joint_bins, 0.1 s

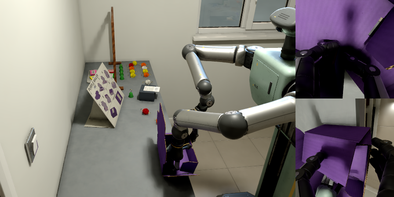R joints 88 33 -113 129 -68 -48 3, 467 -109 87, 53 9 -84, -85 6 -53, 91, tips 0 -50 145, 23 58 147, 0 58 147, -23 60 147. L joints 86 18 -112 85 -63 -7 88, 558 74 20, 11 -2 -99, -35 93 -6, 0, tips 0 -1 141, 23 -21 145, 0 -15 146, -23 -19 146. Torso joints 757. Base. Camera 804 1051 981, -11 -86 -49, -99 12 1

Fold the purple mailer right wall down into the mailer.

128 126 128 127 126 127 130 152 128 128 128 128 128 128 128 128 128 128 128 128 128 128 128 128 128 128 128 0 128 128 128 128 128 128 128 128 128 128 128 128 128 128 128 128
